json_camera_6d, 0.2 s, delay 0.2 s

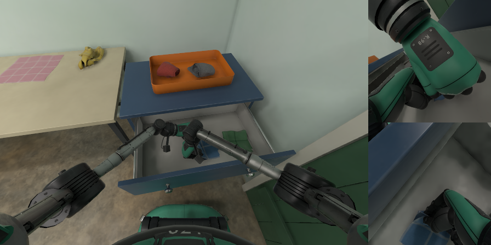R 71 161 664, 60 38 70, -78 48 41, 0, tips 15 33 124, 21 48 125, 3 48 126, -12 47 122, -28 49 109. L 55 91 715, 38 49 79, -91 36 21, 0, tips 12 -41 122, 22 -52 126, 3 -51 128, -13 -47 122, -28 -49 109. Base. Head 0 45. Camera 1254, 0 -58 -81
{"right": {"position": [0.071, 0.161, 0.664], "rotation": [0.179, 0.795, -0.579, -0.777, 0.476, 0.412], "gripper": 0.000, "thumb": [0.015, 0.033, 0.124], "index": [0.021, 0.048, 0.125], "middle": [0.003, 0.048, 0.126], "ring": [-0.012, 0.047, 0.122], "little": [-0.028, 0.049, 0.109]}, "left": {"position": [0.055, 0.091, 0.715], "rotation": [0.176, 0.795, -0.580, -0.909, 0.358, 0.214], "gripper": 0.000, "thumb": [0.012, -0.041, 0.122], "index": [0.022, -0.052, 0.126], "middle": [0.003, -0.051, 0.128], "ring": [-0.013, -0.047, 0.122], "little": [-0.028, -0.049, 0.109]}, "base": [0.000, 0.000, 0.000], "head": [0.001, 0.786]}

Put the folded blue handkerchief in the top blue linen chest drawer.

{"right": {"position": [0.061, 0.167, 0.667], "rotation": [0.178, 0.793, -0.582, -0.771, 0.480, 0.418], "gripper": 0.000, "thumb": [0.022, 0.078, 0.099], "index": [0.018, 0.024, 0.111], "middle": [0.006, 0.035, 0.117], "ring": [-0.012, 0.047, 0.122], "little": [-0.028, 0.050, 0.109]}, "left": {"position": [0.045, 0.094, 0.719], "rotation": [0.177, 0.799, -0.574, -0.908, 0.358, 0.218], "gripper": 0.000, "thumb": [0.021, -0.076, 0.100], "index": [0.018, -0.023, 0.110], "middle": [0.005, -0.034, 0.118], "ring": [-0.013, -0.047, 0.122], "little": [-0.028, -0.050, 0.109]}, "base": [0.000, 0.000, 0.000], "head": [0.002, 0.786]}
